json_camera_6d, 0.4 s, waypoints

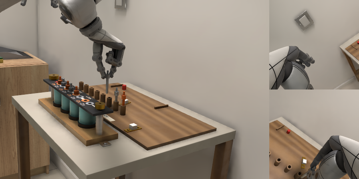R -82 -49 938, -3 95 30, 82 -15 56, 2, tips 16 38 134, 17 63 135, 7 49 68, -11 47 60. L -367 -334 1185, -7 96 28, -81 11 -58, 104, tips 9 10 133, 25 -112 135, 6 -113 135, -11 -113 131. Base. Camera 343, 7 -96 -28
{"right": {"position": [-0.082, -0.049, 0.938], "rotation": [-0.577, -0.266, 0.772, 0.816, -0.148, 0.558], "gripper": 0.002, "thumb": [0.016, 0.038, 0.134], "index": [0.017, 0.063, 0.135], "middle": [0.007, 0.049, 0.068], "ring": [-0.011, 0.047, 0.060]}, "left": {"position": [-0.367, -0.334, 1.185], "rotation": [0.587, 0.264, -0.765, -0.807, 0.112, -0.580], "gripper": 0.104, "thumb": [0.009, 0.010, 0.133], "index": [0.025, -0.112, 0.135], "middle": [0.006, -0.113, 0.135], "ring": [-0.011, -0.113, 0.131]}, "base": [0.000, 0.000, 0.000]}

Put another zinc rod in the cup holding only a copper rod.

{"right": {"position": [-0.117, -0.059, 0.859], "rotation": [-0.576, -0.266, 0.773, 0.816, -0.145, 0.559], "gripper": 0.000, "thumb": [0.017, 0.052, 0.129], "index": [0.019, 0.049, 0.130], "middle": [0.007, 0.049, 0.068], "ring": [-0.011, 0.047, 0.060]}, "left": {"position": [-0.367, -0.334, 1.185], "rotation": [0.587, 0.265, -0.765, -0.807, 0.112, -0.580], "gripper": 0.104, "thumb": [0.009, 0.010, 0.133], "index": [0.025, -0.112, 0.135], "middle": [0.006, -0.113, 0.135], "ring": [-0.011, -0.113, 0.131]}, "base": [0.000, 0.000, 0.000]}
